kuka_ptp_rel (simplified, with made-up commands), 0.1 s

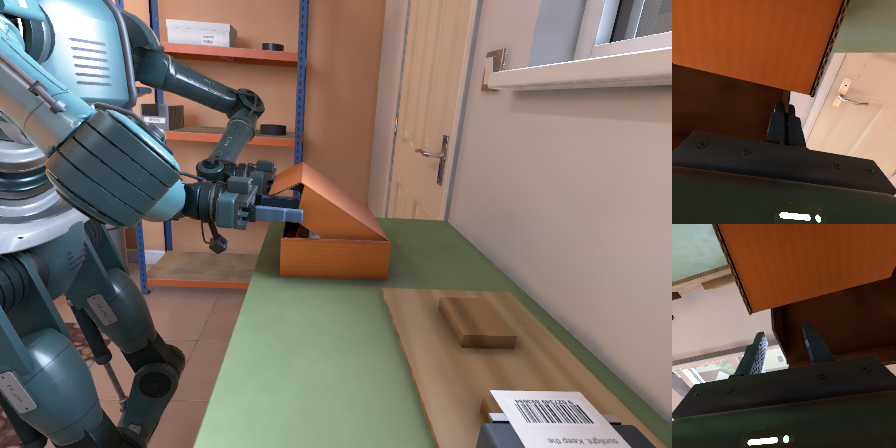R joints 63 30 -115 121 -35 -103 109, 449 -91 118, 100 -2 -4, 2 100 2, 50. L joints 70 37 -122 122 -34 -98 116, 467 135 113, 100 1 -5, -1 100 -2, 2. Torso joints 445. Base. Camera 464 -734 299, 8 95 -30, 100 -6 7

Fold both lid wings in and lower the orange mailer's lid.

R: PTP_REL {A1 -1.13, A2 2.95, A3 0.39, A4 2.15, A5 -1.81, A6 1.43, A7 -1.84}
L: PTP_REL {A1 0.06, A2 0.04, A3 0.02, A4 0.07, A5 0.05, A6 0.01, A7 -0.04}
L: GRIP(0.0)
